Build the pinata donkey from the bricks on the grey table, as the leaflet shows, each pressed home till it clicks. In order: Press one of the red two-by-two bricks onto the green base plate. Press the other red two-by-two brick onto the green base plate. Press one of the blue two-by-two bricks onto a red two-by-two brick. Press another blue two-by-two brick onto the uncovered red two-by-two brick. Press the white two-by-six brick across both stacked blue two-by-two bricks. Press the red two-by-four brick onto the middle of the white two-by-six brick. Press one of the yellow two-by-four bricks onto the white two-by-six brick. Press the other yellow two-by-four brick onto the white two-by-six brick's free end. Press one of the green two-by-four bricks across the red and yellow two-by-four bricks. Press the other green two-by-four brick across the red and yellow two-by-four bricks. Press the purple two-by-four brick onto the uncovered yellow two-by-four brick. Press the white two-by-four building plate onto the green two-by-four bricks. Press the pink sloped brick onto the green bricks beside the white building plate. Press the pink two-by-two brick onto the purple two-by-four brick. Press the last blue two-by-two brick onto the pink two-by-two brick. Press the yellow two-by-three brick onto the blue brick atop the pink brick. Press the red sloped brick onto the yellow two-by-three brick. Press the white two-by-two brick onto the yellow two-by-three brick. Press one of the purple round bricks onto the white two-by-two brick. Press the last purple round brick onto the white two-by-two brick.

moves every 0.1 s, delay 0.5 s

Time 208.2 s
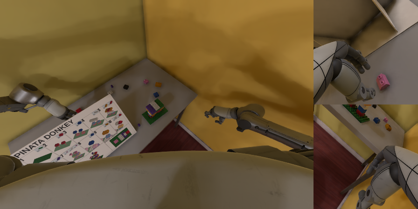C560 R588672322500600500419500559026t515522623i517580624m507547580r489543571e648583241 L370660320513597519417500556043t514479634i526420635m507420635r489457571e348553267

R500500500 L500499500
R499500500
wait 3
L500503498
L501507497
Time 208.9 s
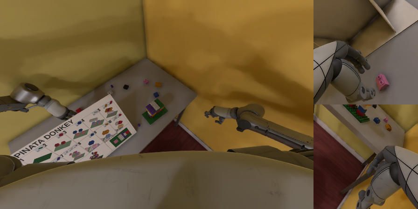C560 R588673323500600500419500559026t515522623i517580624m507547580r489543571e648583241 L370660320513598518418500558043t514479634i526420635m507420635r489457571e348553268

L501511497
L501514497
L500517498
L500518499
L501516499
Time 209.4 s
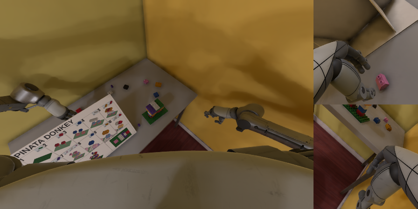C560 R588673323500600500419500559026t515522623i517580624m507547580r489543571e648583241 L370661320513598518418500558043t514479634i526420635m507420635r489457571e348553268

L500511499
L500505499
L500501499
hold
